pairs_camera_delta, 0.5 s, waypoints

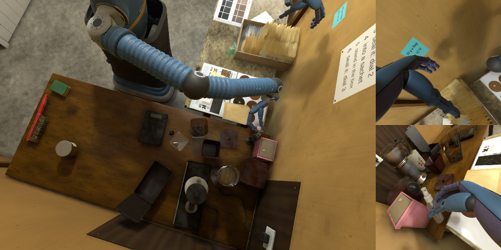R 390 20 1196, 20 97 15, -94 15 31, 27, tips 15 22 144, 24 64 142, 6 64 142, -11 59 138. L 469 -450 953, -1 22 98, -96 -28 5, 116, tips 15 27 139, 23 -111 142, 6 -111 142, -11 -112 137. Camera 1982, 1 -22 -97

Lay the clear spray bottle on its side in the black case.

R: position x=-18 y=-12 z=-5 rotation rx=+2.8 ry=+19.5 rz=+9.2 grip=-15 thumb thumb_x=+1 thumb_y=+17 thumb_z=+0 index index_x=-2 index_y=-12 index_z=-4 middle middle_x=+0 middle_y=-8 middle_z=-3 ring ring_x=+0 ring_y=-2 ring_z=-1 | L: position x=+0 y=-1 z=+0 rotation rx=-0.1 ry=+0.0 rz=+0.0
